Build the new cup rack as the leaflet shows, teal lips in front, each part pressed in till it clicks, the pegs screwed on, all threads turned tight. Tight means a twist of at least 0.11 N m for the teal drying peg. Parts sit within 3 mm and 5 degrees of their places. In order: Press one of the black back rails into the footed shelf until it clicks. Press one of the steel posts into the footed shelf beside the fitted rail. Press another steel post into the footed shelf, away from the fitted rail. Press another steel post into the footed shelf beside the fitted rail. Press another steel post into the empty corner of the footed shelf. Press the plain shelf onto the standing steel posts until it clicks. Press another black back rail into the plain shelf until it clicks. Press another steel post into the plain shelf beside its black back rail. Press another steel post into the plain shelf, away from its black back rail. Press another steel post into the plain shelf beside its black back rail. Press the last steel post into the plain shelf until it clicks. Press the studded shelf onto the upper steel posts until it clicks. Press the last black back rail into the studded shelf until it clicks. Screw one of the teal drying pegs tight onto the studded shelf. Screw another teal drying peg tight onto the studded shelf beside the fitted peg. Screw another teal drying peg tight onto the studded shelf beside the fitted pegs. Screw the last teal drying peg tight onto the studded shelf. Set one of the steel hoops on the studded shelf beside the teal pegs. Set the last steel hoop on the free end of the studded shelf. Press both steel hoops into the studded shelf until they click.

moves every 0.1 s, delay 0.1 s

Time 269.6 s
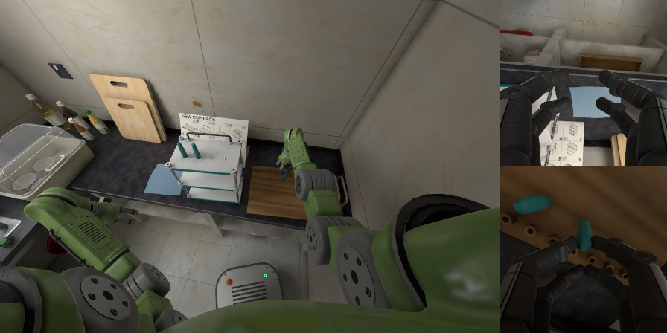C555 R558694386500600500408500460011t518488647i518515647m482507644r482495644e556610311 L386660307502597522401500512032t518524646i518476647m482476646r482524646e443621247

R491453499500473500500t500509497i500487495m500497499r500503499
R485445500500465500500
R480442500500461500500
R475443500499459500500e489479502 Le499499501
R473444499499459500500e488479503
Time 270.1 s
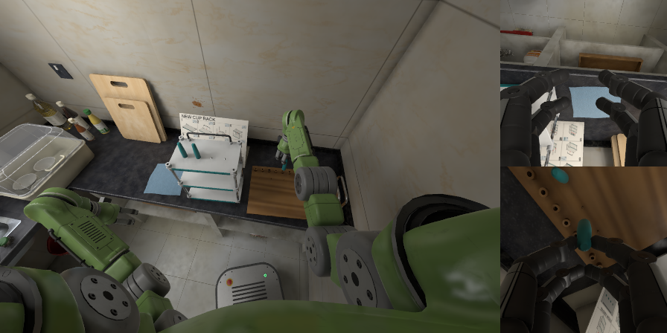C555 R551668386500600501442501419011t518488647i518515647m482507644r482494644e553602308 L386660307502597522401500512032t518524646i518476647m482476646r482524646e443621247

R470445499499458500500e487480504
R468447498499458500500e486476505 Le500500500
R466450496499458500500e484477505
R464451495500458500500
R462455494500457500500e482477506
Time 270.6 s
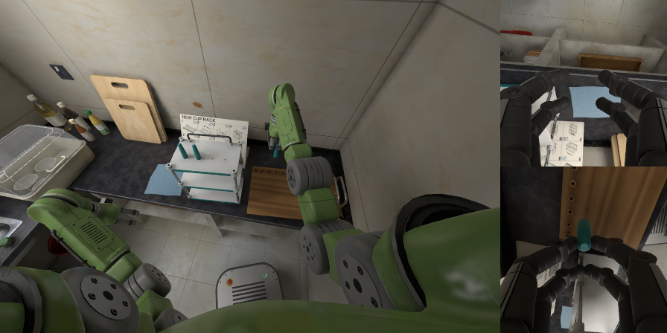C555 R535643386500600501513501401011t518488647i518515647m482507644r482494644e546593309 L386662307502597522401499512032t518524646i518476647m482476646r482524646e443623247

R460458492499457500500e481478505 Le499502501
R457461491499457500500e479479504 Le499502501
R455465488500456500500e478480502 Le499502501
R453473485500456501500e477487500
R451479482500456501500e476490499
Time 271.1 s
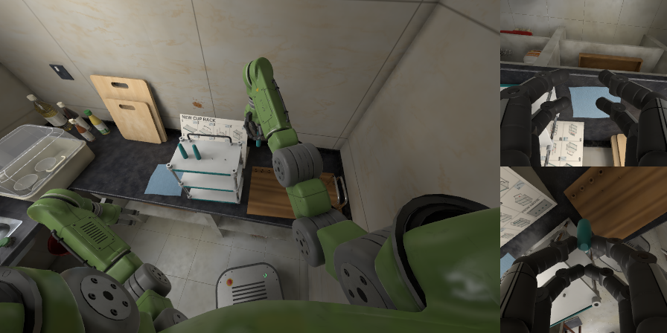C555 R513623382500600501579500439011t518488647i518515647m482507644r482494644e536582310 L386662307502597522401500512032t518524646i518476647m482476646r482524646e443623247

R451485479500455500500e476490496 Le499501501
R451491477500455500500e476493495
R451497475499455500500e476497492
R452501475499456501500e477501493
R456504475500457501500e479502491
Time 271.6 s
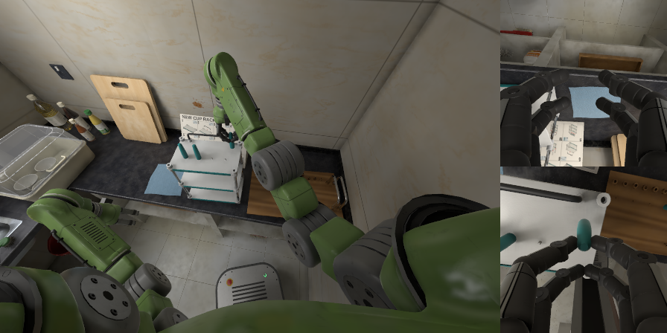C555 R486618371500600500599500515011t518488647i518515647m482507644r482494644e524578307 L386662307502597522401500512032t518524646i518476647m482476646r482524646e443624247

R461506476500460501500e481502491
R471504481500469501500
R481503486500479501500
R491501493500490501500
hold
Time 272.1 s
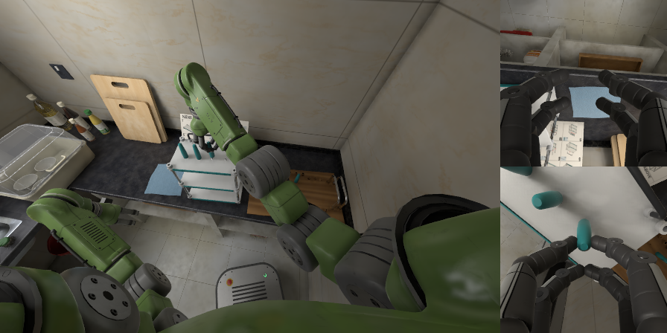C555 R469620362500600500576500565011t518488647i518515647m482507644r482494644e515578303 L387661307502597523401500512032t518524646i518476647m482476646r482524646e443623247

R502499499
R503499499500500500500
hold
R501499499
hold
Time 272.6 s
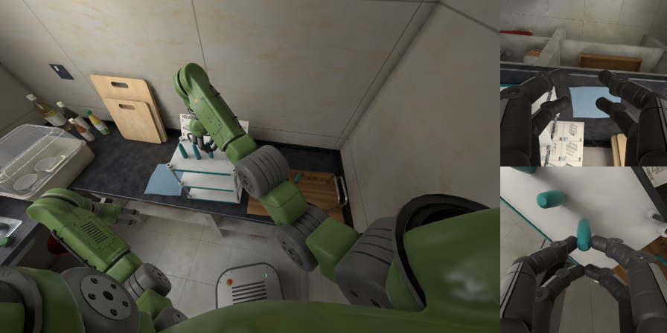C555 R469620362500600500575501566011t518488647i518515647m482507644r482494644e515578303 L386661307502597522401500512032t518524646i518476647m482476646r482524646e443623247

hold
hold
hold
R503499499
hold
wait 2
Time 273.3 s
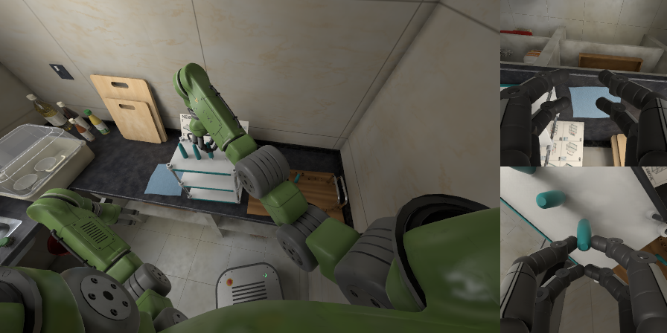C555 R469620362500600500575501566011t518488647i518515647m482507644r482494644e515578303 L386661307502597522401500512032t518524646i518476647m482476646r482524646e443623247

R502500499500496500500
R504501500500488500500
R504502500500483500500
R504503500500483500500e501503502
R503504500500487501500e500508502 Le500497500
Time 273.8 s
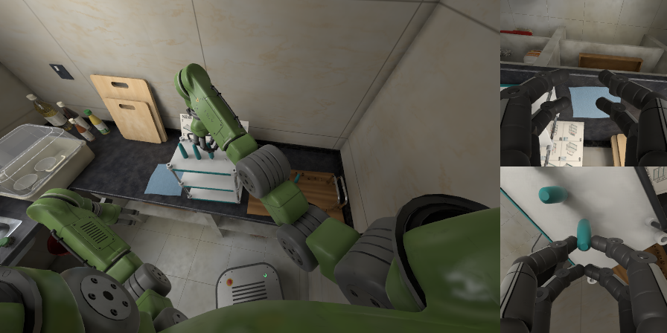C555 R470621362500600499565500576011t518488647i518515647m482507644r482494644e515577303 L387661307502597522401500512032t518524646i518476647m482476646r482524646e443623247

R503505499
R502505499500498500500
R502506499
R501503499t500509496i500488496
hold
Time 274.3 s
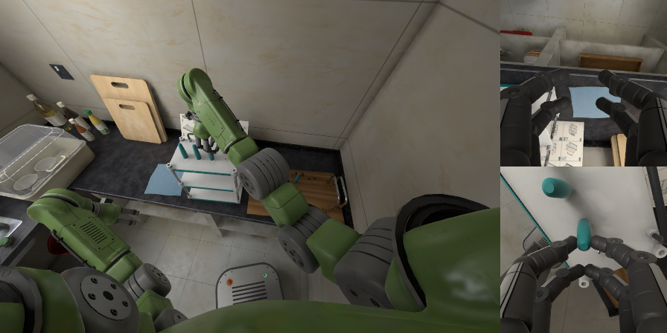C555 R470624363500600499556501583011t518487647i518514647m482507644r482494644e515580303 L386661307502597522401500512032t518524646i518476647m482476646r482524646e443623247

hold
R502501499500503500500
R500500497500517500500t500512494i500483493m500492496r500508496
R498499495500532500500t500516493i500479491m500488494r500512494
R496499495500546500500r500512494
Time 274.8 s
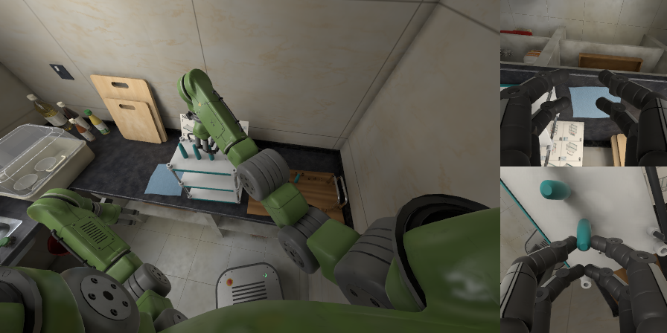C555 R470624362499600499563501578011t518488647i518514647m482507644r482494644e515581303 L387661307502597523401500512032t518524646i518476647m482476646r482524646e443623247

R494499495500554500500i500478490r500512494
R493499497500557500500e493504502
R493499498500558500500e494497501 Le499501501
R493500500500558500500e494496502
R493499502500558500500e493497503
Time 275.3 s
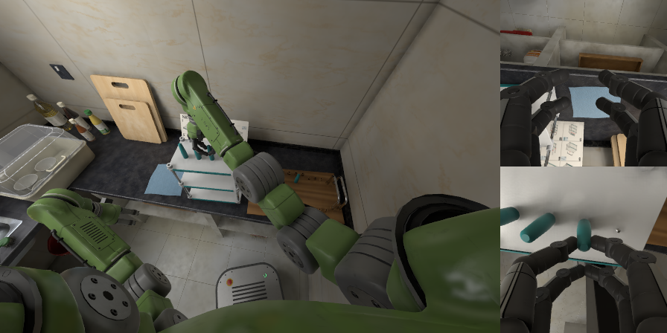C555 R466624361499600500600501496010t518488647i518514647m482506644r482495644e513584303 L387662307502597523401500512032t518524646i518476647m482476646r482524646e443623247

R494499504500558500500e493497504
R495499505501558500500e493501507 Le500497500
R497499506501558500500e494501507
R499499507500558500500e495502508 Le499498501
R501499508500558501500e496501509 Le499499501
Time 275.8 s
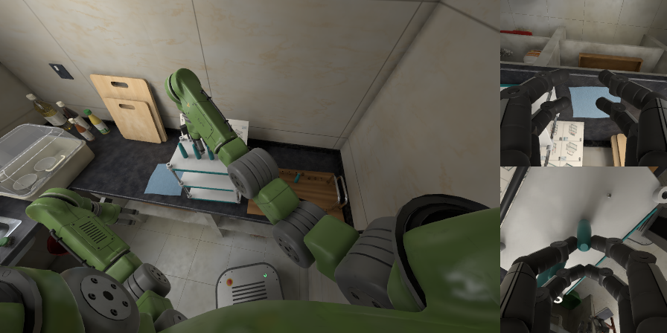C555 R462623363500600501547501412010t518488647i518514647m482506644r482495644e510583306 L387661307502597522401500512032t518524646i518476647m482476646r482524646e444622247

R502499508500558500500e497501508 Le499498501
R504499508501558500500e498500507 Le499498501
R506499507501558500500
R508499506500558500500e501499505
R509499505500558500500e502496505
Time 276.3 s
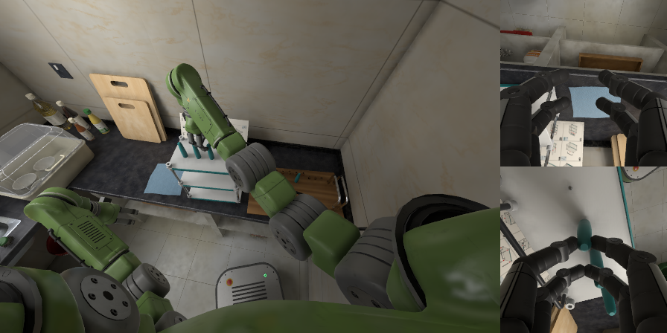C555 R463622368501600501448501415010t518488647i518514647m482506644r482495644e509582309 L387660307502597523401500512032t518524646i518476647m482476646r482524646e444620247

R510499503500558500500e504496503 Le498502501
R511499501501558500500e505499501
R511499500500558500500e505500500
R511500498500558500500e505500500
R510499496500558500500e506499497 Le499500501
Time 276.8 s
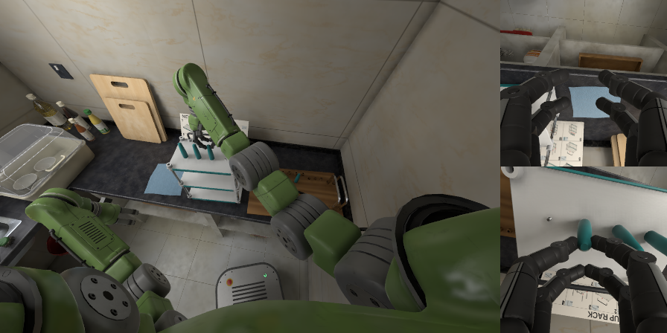C555 R467623370501600500400501502010t518488647i518514647m482506644r482495644e511583310 L387661307502597523401500512032t518524646i518476647m482476646r482524646e444621247

R510499494500557500500
R509500493500557500500t501515493i499479491
R507499492500558500500
R505499490500558500500
R504500490500557500500
